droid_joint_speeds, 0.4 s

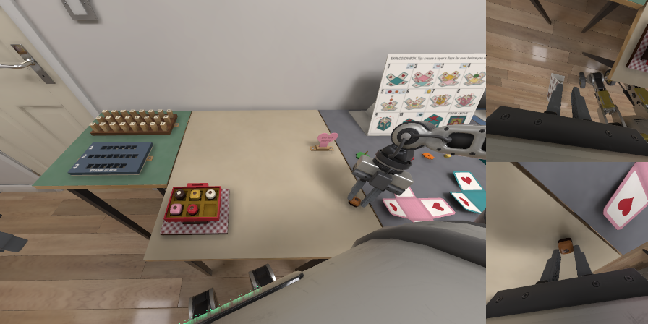R joints 69 105 -99 118 -81 69 -117, 206 -419 832, -17 26 -95, -83 -56 0, 26. L joints 88 86 -85 128 -88 92 -157, 321 339 956, 0 0 -100, -33 -94 0, 18. Torso joints 397. Base. Head -20 50. Camera 112 -26 1266, 60 -22 -77, -34 -94 0

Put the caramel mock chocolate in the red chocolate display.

[0.21, 0.17, 0.22, 0.14, 0.12, 0.41, 0.06, 0.79, 0.00, 0.00, 0.00, 0.00, 0.00, 0.00, 0.00, 0.84, -0.001, 0.000, 0.000, 0.000, 0.00, 0.00]
